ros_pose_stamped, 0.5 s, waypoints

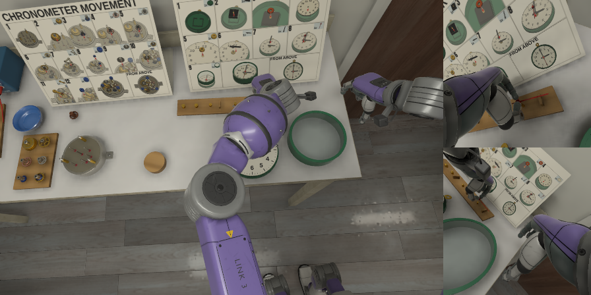R 561 -199 102, 0 0 -100, 99 13 0, 56, tips 15 -2 125, 15 95 125, 6 44 74, -10 40 66. L 680 3 31, 0 0 -100, -100 -2 0, 1, tips 17 -34 106, 19 -55 108, 7 -44 69, -10 -40 61. Base. Camera 300 179 777, 33 0 -94, -24 -97 -8
right_pose: {position: {x: 0.5614, y: -0.1991, z: 0.1024}, orientation: {x: -0.659, y: -0.752, z: 0.000, w: 0.002}}
right_gripper: {position: 0.0561}
right_thumb: {thumb_x: 0.0146, thumb_y: -0.0016, thumb_z: 0.1249}
right_index: {index_x: 0.0151, index_y: 0.0953, index_z: 0.1253}
right_middle: {middle_x: 0.0063, middle_y: 0.0437, middle_z: 0.0741}
right_ring: {ring_x: -0.0099, ring_y: 0.0403, ring_z: 0.0656}
left_pose: {position: {x: 0.6798, y: 0.0029, z: 0.0306}, orientation: {x: -0.715, y: 0.699, z: -0.002, w: 0.001}}
left_gripper: {position: 0.0006}
left_thumb: {thumb_x: 0.0174, thumb_y: -0.0341, thumb_z: 0.1065}
left_index: {index_x: 0.0188, index_y: -0.0554, index_z: 0.1083}
left_middle: {middle_x: 0.0067, middle_y: -0.0440, middle_z: 0.0693}
left_ring: {ring_x: -0.0098, ring_y: -0.0401, ring_z: 0.0611}
base: {forward: 0.0000, left: 0.0000, turn_left: 0.000}

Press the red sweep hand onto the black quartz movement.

right_pose: {position: {x: 0.5613, y: -0.1991, z: 0.1023}, orientation: {x: -0.659, y: -0.752, z: 0.000, w: 0.001}}
right_gripper: {position: 0.0557}
right_index: {index_x: 0.0151, index_y: 0.0962, index_z: 0.1253}
right_middle: {middle_x: 0.0063, middle_y: 0.0437, middle_z: 0.0735}
right_ring: {ring_x: -0.0099, ring_y: 0.0403, ring_z: 0.0657}
left_pose: {position: {x: 0.6796, y: 0.0031, z: 0.0559}, orientation: {x: -0.715, y: 0.699, z: 0.001, w: -0.002}}
left_thumb: {thumb_x: 0.0185, thumb_y: -0.0402, thumb_z: 0.1033}
left_index: {index_x: 0.0199, index_y: -0.0488, index_z: 0.1048}
left_middle: {middle_x: 0.0068, middle_y: -0.0441, middle_z: 0.0641}
left_ring: {ring_x: -0.0098, ring_y: -0.0411, ring_z: 0.0575}
